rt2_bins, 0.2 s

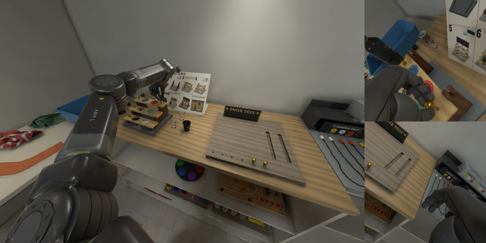R 400 -300 233, 9 2 -100, 96 26 9, 72, tips 15 3 125, 24 90 126, 6 90 125, -10 40 66, -21 39 59. L 559 602 174, 0 0 -100, -8 -100 0, 6, tips 15 -35 125, 24 -56 125, 6 -56 126, -10 -43 56, -22 -41 51. Base. Head 37 34. Camera 85 54 512, 63 50 -59, 60 -80 -3

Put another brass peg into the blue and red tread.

0 128 128 128 128 128 128 64 128 128 128 128 128 128 128 128 128 128 128 128 128 128 128 128 127 128 128 128 128 255 128 128 128 128 128 128 128 128 128 128 128 128 128 128 128 128 128 128 128 128
